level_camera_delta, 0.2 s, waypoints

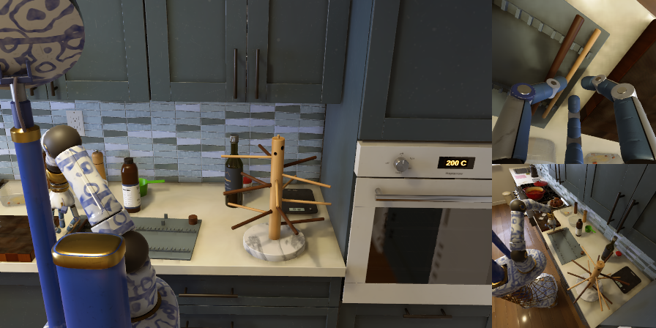R -631 844 1432, -6 100 1, -100 -6 5, 23, tips 0 -19 147, 17 10 147, -17 10 147. Base. Camera 906, 1 38 92, 100 -1 0

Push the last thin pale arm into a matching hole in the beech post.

R502522518500500500499t500500501i500500500m500500500 B500500500
